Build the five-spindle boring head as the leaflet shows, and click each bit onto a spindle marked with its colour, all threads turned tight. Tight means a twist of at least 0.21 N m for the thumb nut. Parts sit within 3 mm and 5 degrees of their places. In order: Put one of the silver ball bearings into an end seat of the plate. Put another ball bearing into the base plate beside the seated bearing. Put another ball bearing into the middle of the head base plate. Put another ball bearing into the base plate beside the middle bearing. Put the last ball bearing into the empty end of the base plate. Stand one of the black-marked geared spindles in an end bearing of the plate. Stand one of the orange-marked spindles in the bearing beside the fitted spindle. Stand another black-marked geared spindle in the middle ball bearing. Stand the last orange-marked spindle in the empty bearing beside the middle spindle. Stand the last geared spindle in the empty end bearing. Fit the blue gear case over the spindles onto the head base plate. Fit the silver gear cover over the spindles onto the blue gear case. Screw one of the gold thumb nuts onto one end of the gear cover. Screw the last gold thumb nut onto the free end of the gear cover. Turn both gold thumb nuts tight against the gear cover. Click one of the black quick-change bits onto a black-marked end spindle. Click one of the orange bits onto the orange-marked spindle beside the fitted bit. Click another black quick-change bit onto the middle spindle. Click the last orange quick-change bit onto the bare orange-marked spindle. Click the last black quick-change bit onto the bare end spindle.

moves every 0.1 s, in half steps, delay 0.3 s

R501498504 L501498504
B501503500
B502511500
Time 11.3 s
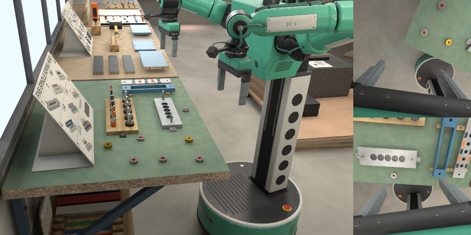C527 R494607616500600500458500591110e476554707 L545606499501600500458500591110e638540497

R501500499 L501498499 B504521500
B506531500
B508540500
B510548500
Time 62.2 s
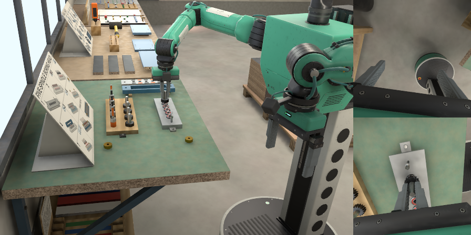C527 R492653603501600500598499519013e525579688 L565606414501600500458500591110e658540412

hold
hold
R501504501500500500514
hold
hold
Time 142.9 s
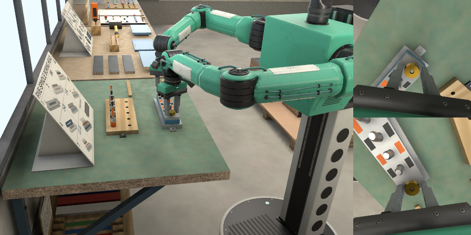C527 R489652614500600500402500518037e533583695 L500653561500600500425500434036e547590481

R503498500500414500500e499496496 L503498500500412500500
R503498500500396500500 L503498500499396501500
R504498499500394500500 L504498499500394500500
R503498497500394500500 L503498497501392501500
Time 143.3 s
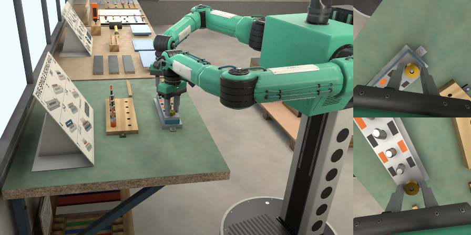C527 R489652614500600500400500503036e533583695 L500653561500600500436501423036e547589481

R501496499500392500500 L501498499500392500500
R503496500500392500500 L503498500500392500500e498504507
R503498500500392500500e499494499 L503498500500392500500e498500504
R503498500500392500500 L501496499500394500500
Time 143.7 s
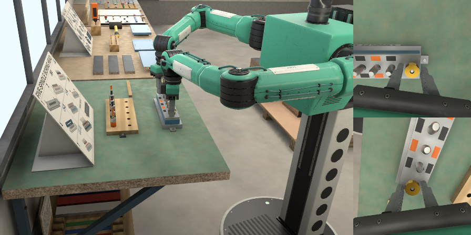C527 R490652614500600500428500431036e533583695 L500653561500600500512500401036e547590480

R501496499500392500500 L501496499500392500500
R503498497500394500500 L503498497499392501500
R501498499499394499500 L504500499499392501500e501508501
R503498500499392499500 L503498500501392501500
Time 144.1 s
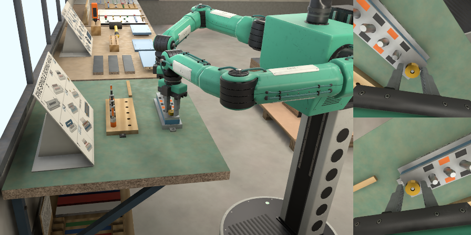C527 R489652614500600500503500400036e533583695 L500653561500600500581500441036e547591481

R503498500500392500500 L503498500501394501500e500506503
R504498499500392500500 L504498499500394500500
R501496499500392500500e499494499 L501498499500392500500
R501496499499392501500 L501498499500392500500
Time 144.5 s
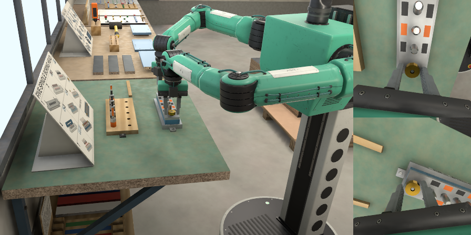C527 R489652614501600500575500434036e533583695 L500653561500600500598500520036e548593481

R503498500499392499500 L504498499501392501500
R503500500500394500500 L504500499501392501500e498510504
R501498499500394500500e497498497 L501498499500394500500e498500504
R501496499500392500500 L501496499500394500500
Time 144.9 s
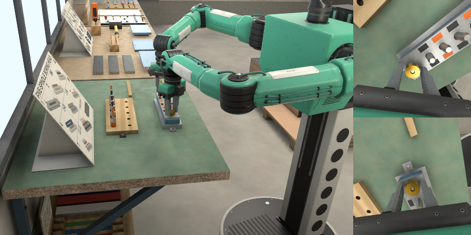C527 R489651614500600500598500520036e533583695 L500653561500600500544500590036e548596481

R501496499500392500500 L503496500501392501500
R504498499500392500500 L503498500501392501500
R504498499500392500500 L503498497500392500500e500510506
R503498500500394500500 L504500499500392500500
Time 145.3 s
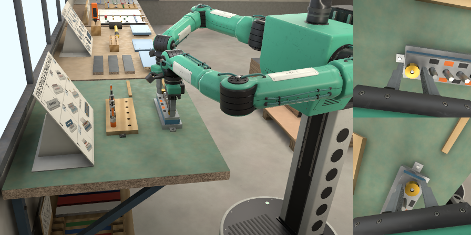C527 R489651614500600500560500580036e533582695 L500653561500600500474500597036e548596481

R503498500500394500500e499496496 L503498500501392501500
R503498500501392499500 L503498500501394501500
R503498497500400500500 L503498497500400500500
R501498499500438500500 L503500497500438500500
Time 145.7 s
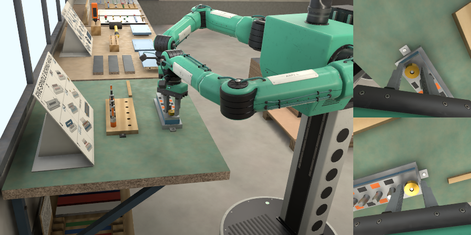C527 R489652614500600500473500596036e533583695 L500653561500600500407500537036e548600481

R501496499500478500500
L503496500500498500500
hold
R503498500
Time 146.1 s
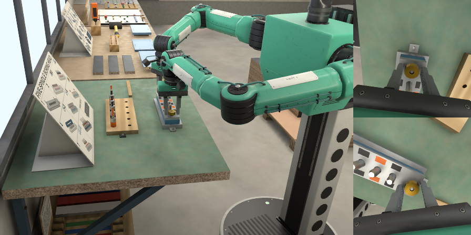C527 R489652614500600500425500566036e533583695 L500653561500600500402500481036e549602481

R503498500500500500485 L501498499500500500485
hold
hold
L501498499
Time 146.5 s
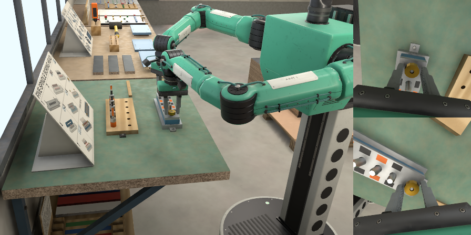C527 R489652614500600500424500565036e533583695 L500653561500600500402500480036e549602481

R500498500501508501500 L501498499499508501492
R500498500501546501492 L501498499499546501500e497486500
R500498500500586500500e499496499 L501498499500586500500e497488500
R500498500501606501500 L501498499500604500500e499486499
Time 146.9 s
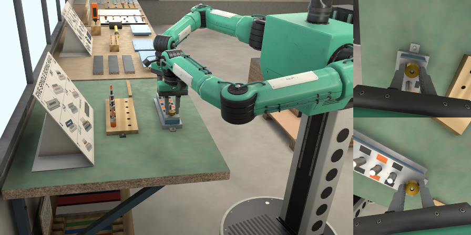C527 R490652614500600500424500565029e533583695 L500653561501600500402501479029e549602482

R500498500501610501500 L501498499500606500500
R501498501501610501500 L501498499500606500500
R501498501501608501500 L501498499500608500500e499486499
R501496501501608501500 L501498499500608500500
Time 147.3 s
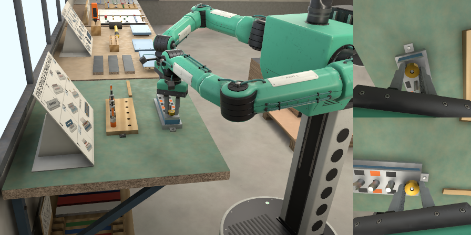C527 R490652614501600500468500595029e533582695 L500653561500600500406500533029e548599481

R501496501501610501500 L503498500500608500500
R503498500500610500500 L504498499500608500500
R503498500501608501500 L504498499500608500500e499488501
R503498500501608501500 L504498499500608500500
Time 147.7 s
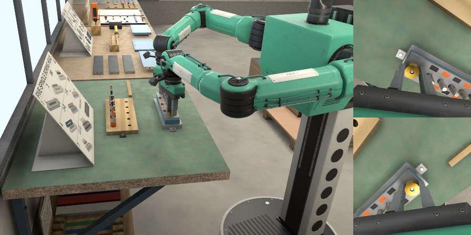C527 R489652614500600500548500588028e533583695 L500653561500600500460500592028e548597481

R503498500501608501500e499496499 L504498499500608500500
R503496500501608501500 L503498497497608500500
R503496500501600501500 L503498497497600500500
R503496500500562500500 L503498497500562500500
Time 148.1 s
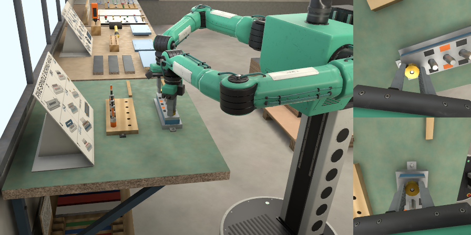C527 R489652614500600500597500524027e533583695 L500653561500600501540499592027e548595481

R501496499500522500500
hold
hold
R503496500501544501500 L503498497499544501500
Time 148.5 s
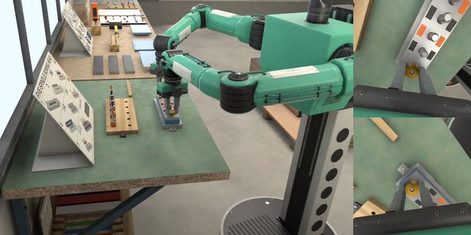C527 R490652614500600500591500458027e533583695 L500653561500600500589500546027e548594481

R503496500501590501500 L503498497499590501500e499488501
R501496501501606501500e497496497 L503498497499606501500e497486503
R500496500501608501500 L502496496499608501500
R500496500501608501500 L502496496499608501500
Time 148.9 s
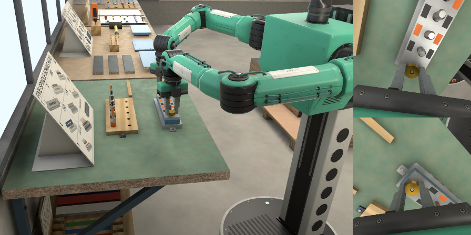C527 R490652614500600500583500445027e533583695 L500653561500600500595500532027e548594481

R500496500501608501500 L502496496499608501500
R501496501503608500500 L502496496499608501500e498494504
R501496501503608500500 L500496497499606501500
R501496501501608501500 L500496497499606501500e498490504
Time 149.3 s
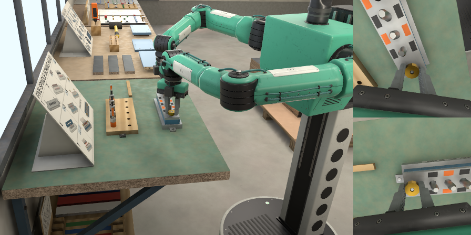C527 R490652614500600500506500400027e533583695 L501653561500600500583500444027e547592481

R501496501501608501500 L500496497499608501500
R501496501501608501500e497494497 L500496497499608501500e498500504
R501496501501608501500 L499496499499608501500e500494503
R501496501500608500500 L499496499499608501500
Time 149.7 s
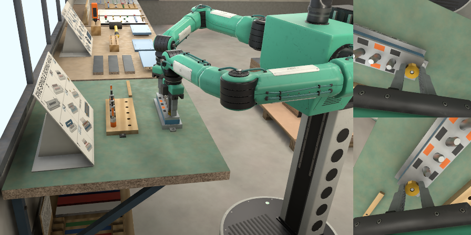C527 R490652614500600500439500421027e533583695 L501653561500600500526500403027e547591481

R501496501500600500500 L499496499499600501500
R501496501501562499500 L500496500500562500500
R503496503501520499510 L500496500501522501510
R503496503501502501509 L500496500501502501509
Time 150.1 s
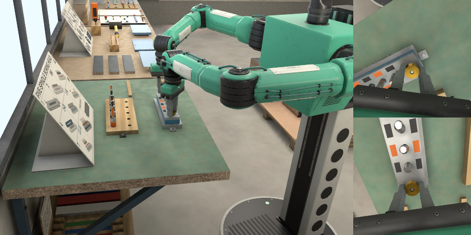C527 R490652614500600499400500491027e533583695 L501653561501600500447500415027e547590481

hold
R504498499501500499500 L503498500500500500500
R503498497501492499500 L504498499500492500500
R503498497500454500500 L503498497500454500500e498494504
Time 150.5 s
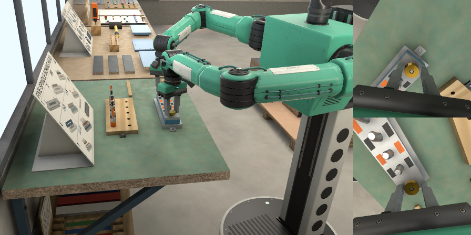C527 R489652614500600500402500519036e534583695 L500653561500600500425500433037e547590481

R503498500500414500500e500498497 L501498499500414500500
R503498500500396500500 L503498500499396501500
R501496499500392500500 L503498500499392501500
R501498499500392500500 L503498500501392501500
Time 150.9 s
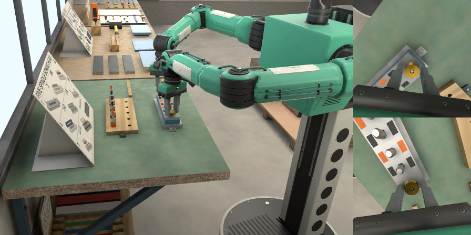C527 R489652614500600500400500504036e533583695 L500653561500600500436500423036e547589481

R501498499500394500500 L504498499501392501500
R504498499500392500500e499494499 L503498497500394500500e498500504
R504496499500392500500 L501496499500394500500
R501496499499392499500 L503496500500392500500
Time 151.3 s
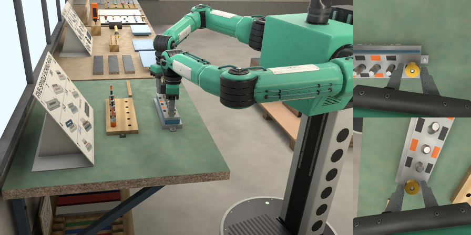C527 R489652614500600500428500430036e533583695 L500653561500600500512500401036e547591481

R501498499499392499500 L503498500500392500500
R503498500500394500500 L501498499501392501500e498502504
R503498500500394500500 L503500497501392501500
R504496499500392500500 L504498499500392500500
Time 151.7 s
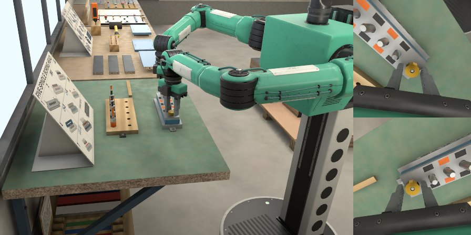C527 R489652614500600500503500400036e533583695 L500653561500600500581500441036e547591481

R503498497500392500500 L503498500500394500500
R503498500500392500500e499494499 L503498500500394500500e500508506
R501498499499392499500 L501498499500392500500
R501496499499394499500 L503498497500392500500
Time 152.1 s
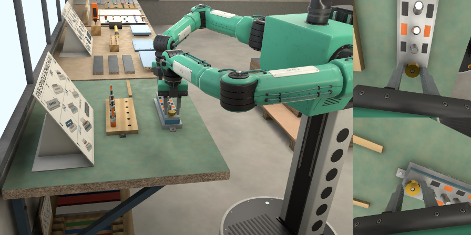C527 R490652614500600500575500434036e533583695 L500653561500600500598500520036e548593480

R503498500500394500500 L504498499500392500500e500504503
R503498500499392501500 L503498500501392501500
R503498500500392500500 L503498500501392501500
R503498500500392500500e496496496 L503498497500394500500
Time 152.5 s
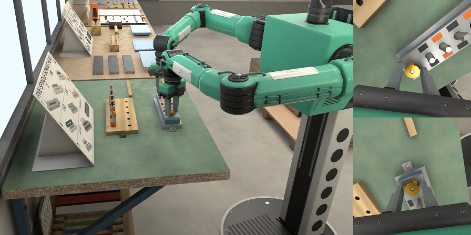C527 R489652614501600500600499510036e533583695 L500653561500600500553500585036e548595481

R503498497500392500500 L503498497500394500500
R501498499500394500500 L503498500500392500500
R501498499500394500500 L503498500500392500500e500510506
R503496500500392500500e497496497 L501498499501392501500e497500505
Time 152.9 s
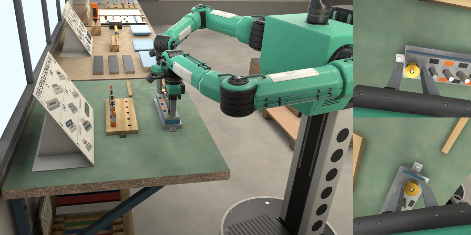C527 R490652614500600500560500580036e533583695 L500653561500600500474500596036e548596481

R503496500500392500500 L501498499501392501500
R503496497500392500500 L504498499500394500500
R504500499501400499500 L504498499500400500500
R501498499500438500500 L503498500499438501500
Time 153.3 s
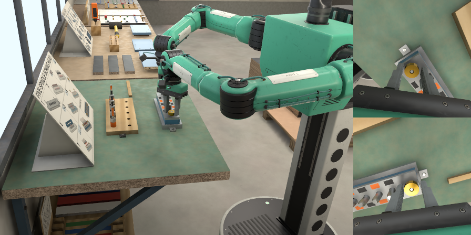C527 R489652614500600500483500599036e533583695 L500653561500600500411500546036e548598481

L501498499499480501500
R503498500500498500500
L503498500501500501500
R503498500500500500485 L504498499501500501485
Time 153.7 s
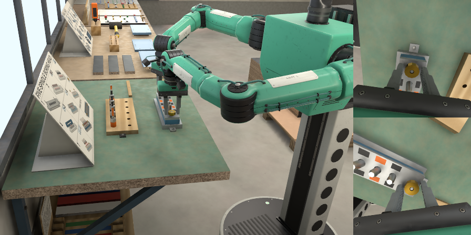C527 R489652614500600500425500566036e533583695 L500653561500600500402500481036e549601481

hold
hold
L501498499
R500498500501526501500 L501498499500524500500
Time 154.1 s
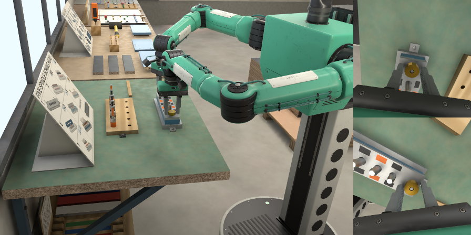C527 R489652614500600500424500565033e533583695 L500653561500600500402500479033e549601481

R500498500501568501492 L501498499499568499492
R500498500501598501500 L501498499499598499500e497486503
R500498500501608501500e497496497 L501498499500606500500
R500496500501610501500 L501498499500608500500
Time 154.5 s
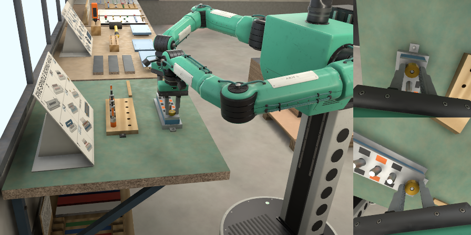C527 R490652614500600500429500571029e533583695 L500653561500600500401500487029e549601481

R500496500501610501500 L501498499500608500500
R501496501501608501500 L501498499500608500500
R501496501501608501500 L501498499500608500500e496486504
R501496501501610501500e499496499 L501498499499606501500e497490503
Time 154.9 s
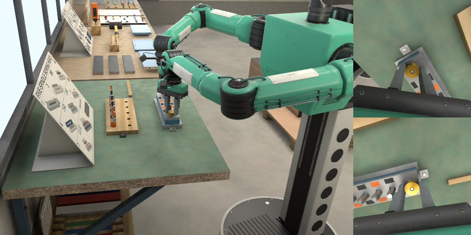C527 R490652614500600500499500600029e533582695 L500653561500600500420500560029e548598481

R501496501501610501500 L504498499499606501500
R503496500500608500500 L504496499499608499500e498490504
R503496500500608500500 L504496499499608499500
R503496500501608501500 L504496499500608500500
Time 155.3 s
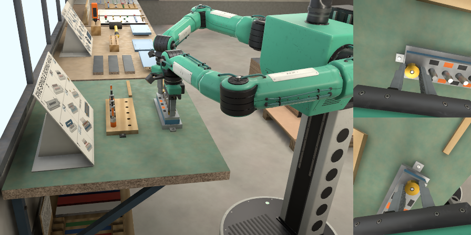C527 R489652614500600500579500561027e533582695 L500653561500600500500500600027e548596481

R503496500501608501500 L503496497500608500500e499486501
R501496499501608501500 L504496496500608500500
R501496499501608501500e496496496 L504496496499608501500
R501496499501608501500 L503496497499608501500
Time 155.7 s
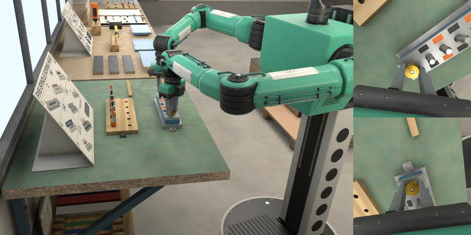C527 R490652614500600500600500494027e533583695 L500653561500600500566500575027e548594481

R500496500501608501500 L502496496497608500500
R500496500501608501500 L502496496497606500500
R500496500501608501500 L502496496500606500500e497494505
R500496500503582500500e497496497 L502496496500584500500e499494501
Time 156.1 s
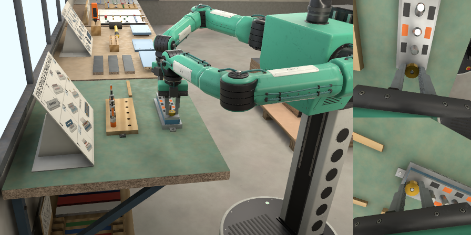C527 R490652614500600500563500422027e533583695 L500653561500600501600500502027e548592481

R500496500501540499500 L500496497499540501500
hold
R501496501501500501500
hold
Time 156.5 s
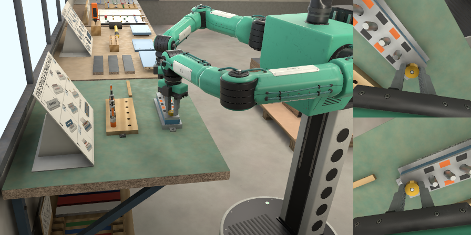C527 R490652614500600500494500400027e533583695 L501653561501600501575500434027e547591481

hold
R500496500501544501500 L500496497499544501500
R500496500501590501500 L499496496499590501500
R501496501501606501500 L500496497499606501500e498492504
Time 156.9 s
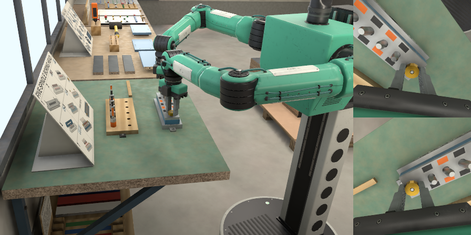C527 R490652614501600500489500401027e533583695 L501653561500600500572500430027e547591481

R501496501501608501500 L500496497499606501500
R500496503503608500500 L499496499499608501500
R501496501503608500500e495494497 L499496499499608501500e498492504
R501496501503608500500 L499496499500608500500
